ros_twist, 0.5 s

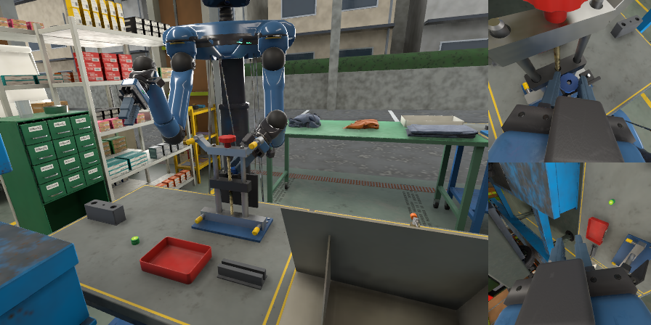R 621 -263 1122, 73 -6 -68, -68 6 -73, 22. L 570 62 938, 45 -65 -61, -83 -55 -3, 34. Base. Camera 1414 147 1231, -95 -6 -31, -5 100 -4

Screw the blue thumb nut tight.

right_twist: {linear: {x: 0.000, y: 0.000, z: 0.000}, angular: {x: 0.00, y: 0.00, z: 0.00}}
right_gripper: {position: 0.022}
left_twist: {linear: {x: 0.003, y: 0.001, z: 0.002}, angular: {x: 0.04, y: -0.01, z: -0.82}}
left_gripper: {position: 0.001}
cmd_vel: {linear: {x: 0.000, y: 0.000}, angular: {z: 0.000}}
